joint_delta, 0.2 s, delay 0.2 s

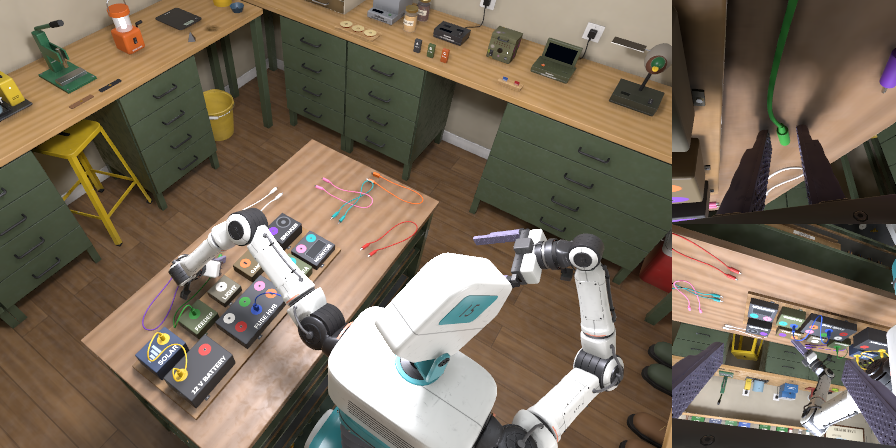R joints 85 20 -33 94 111 -96 -17, 382 20 381, -15 78 -61, -98 -19 0, 128. L joints 149 62 90 87 96 68 45, 157 770 17, 65 28 -71, -40 92 0, 28. Torso joints 358. Base. Camera -359 -79 1325, 52 36 -77, 58 -81 1

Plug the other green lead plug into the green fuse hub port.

R500499500499500500500500 L500501501499499498500472 B500500500
